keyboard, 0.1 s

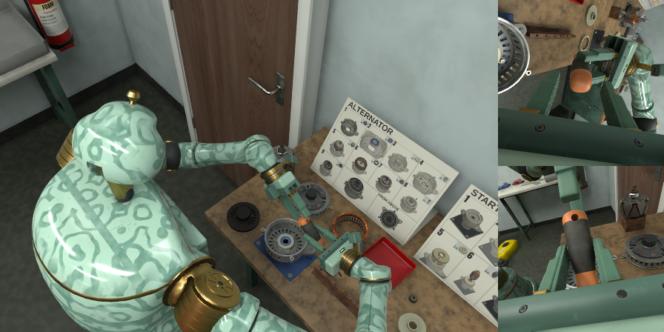R 147 1074 575, -64 23 74, 76 0 66, 32. L 112 1039 620, 54 57 -62, 37 -82 -43, 54. Base. Camera 1283, -2 80 60, 100 3 0

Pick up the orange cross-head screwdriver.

R> x32 L> d5 f5 s6
